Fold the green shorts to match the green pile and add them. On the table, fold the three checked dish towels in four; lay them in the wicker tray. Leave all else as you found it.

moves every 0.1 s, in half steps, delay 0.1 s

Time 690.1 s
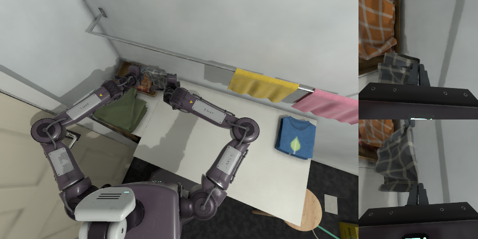C571 R472694383489546588519414547002e548654287 L432697400527551582519414547003e365639289

R465496544504500498500 L463496545504500498500e511520512
R462496544504500498500 L462496544504500498500
R460496542504500498500 L460496542504500498500
R459498541504498498500 L459496541504500498500
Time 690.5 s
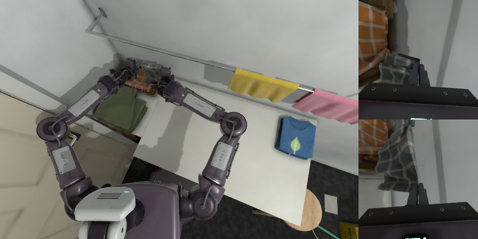C571 R464694394490544589518412545002e538654293 L425697411527548583518412545003e366642290

R459498541504498498500 L459496541504500498500
R459496541506500500500 L459498541504500498500e515540516
R460498540506500500500 L460500540505500497500
R460500540504500498500 L459504538
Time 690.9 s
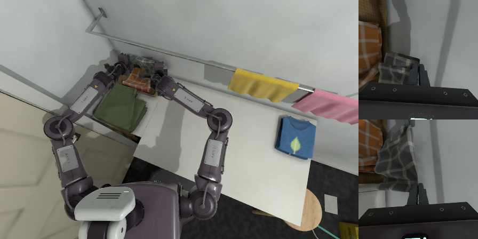C571 R455694404490541591517411542002e526656297 L416696421528546584517411542003e368648293

R460500537504500498500 L459506538504500498500
R460502537504500498500 L460510537506500500500
R461504535505500497500 L461514535506498500500
R469504526 L469510526504498498500
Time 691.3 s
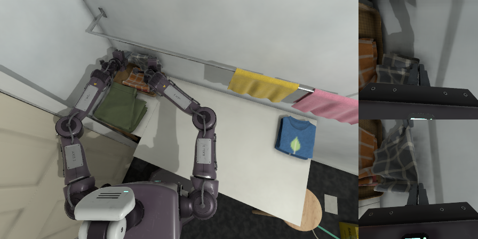C571 R445695414491539592516410540002e512658300 L406699431529543586516410540003e373656296

R481502515503500500500 L480506514
R493498505 L493500502503500500500
hold
L501496490
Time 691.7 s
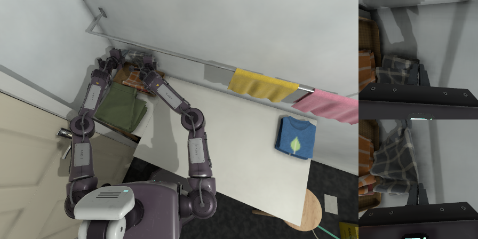C571 R440696419491537592515409538002e502660300 L401701436529541587515409538003e380663298

hold
hold
hold
hold
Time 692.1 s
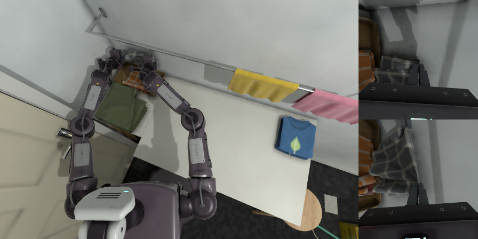C571 R440696419491537592515409538002e502660300 L401701436529540587515408537003e380663298

hold
R505498494
hold
hold
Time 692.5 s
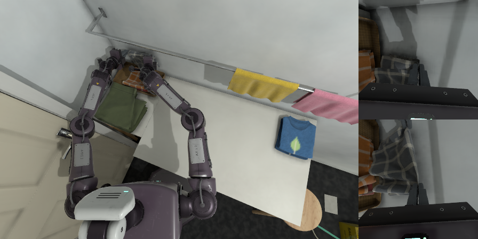C571 R440696418491537592515409538002e503660300 L401701436529540587515409538003e380663298

hold
hold
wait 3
R501512496 L502508491499500502500
R501526493499500502500 L501520490
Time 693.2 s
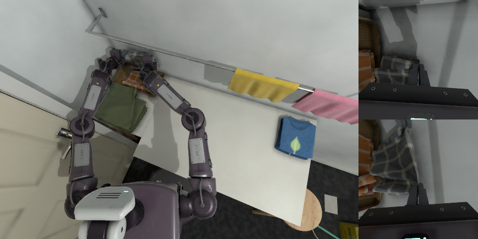C571 R440696418491537592515409538002e503660300 L401701436529540587515409538003e380663298

R501532493e487514499 L501528487497500500500
R501532490496500502500 L498530485496500502500
R496522480492500503500 L494522476492500503500
R494514471489500504500 L492512467488500505500
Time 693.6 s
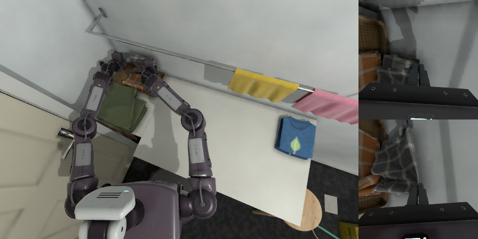C571 R440703417490540591516410541002e502662300 L400708435529544585516410541003e380666298

R489510461488500505500 L489506458486500507500
R487512457485500508500 L485510453486500507500
R487518460482500508500 L486516456483500507500
R488522465481500507500 L488522463479500508500
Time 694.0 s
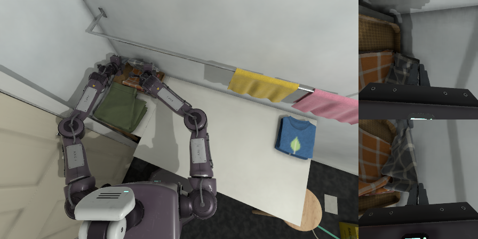C571 R437706409488548587521416550002e505663300 L397711427526554580520416550003e371659295

R491520474483500507500 L492520472483500507500
R496514480488500505500 L497512479490500505500
R499506489 L499506486495500503500
hold
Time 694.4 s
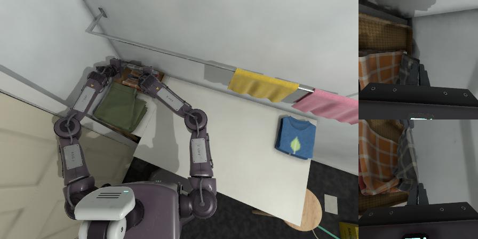C571 R435711405486557581524423559002e505664300 L395715422524563574524422558003e369656295

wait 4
L502496494
hold
hold
L502498494
hold
hold
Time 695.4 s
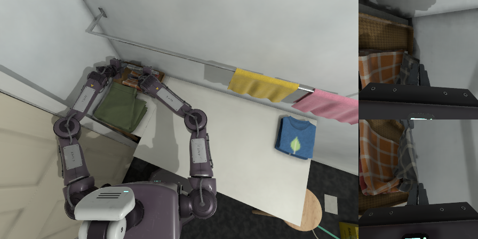C571 R434711405486557581524423559002e505664300 L395715421523563574524423559003e369656294

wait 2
R504488495504500498500 L501488496504500498500
R502476494508498497500 L501476493508498497500
R502464494514498496500 L501462490512498495500
R501458493517498493500 L502456489517498493500
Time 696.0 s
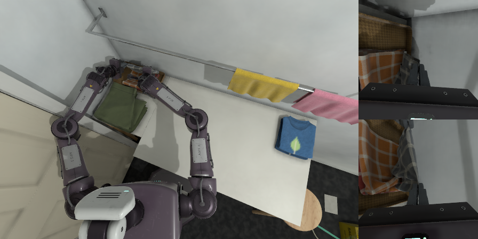C571 R435708404486555583522421556002e506663300 L395713421524561576522421556003e366655293

R504456493517498493500 L499456489518498492500
R502458494517498493500e505480497 L501456490517498493500
R503466497514498496500 L501464493514498496500
R503476497510498498500 L502476494510498498500
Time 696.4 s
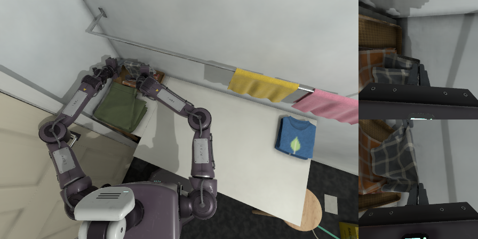C571 R435699403487545589517413546002e509659300 L395703419525549583517413546003e358652289

R504488498 L503488497504500498500
R503496497501500498500
L500498497501500498500
L501498496
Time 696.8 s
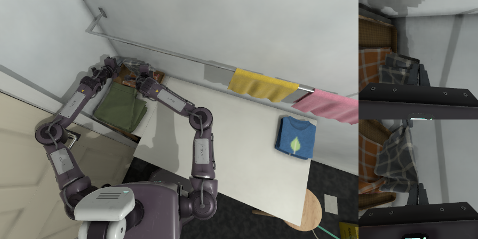C571 R435696404487541590516411543002e510658300 L395700419526545585516411543003e356652288

hold
hold
hold
hold
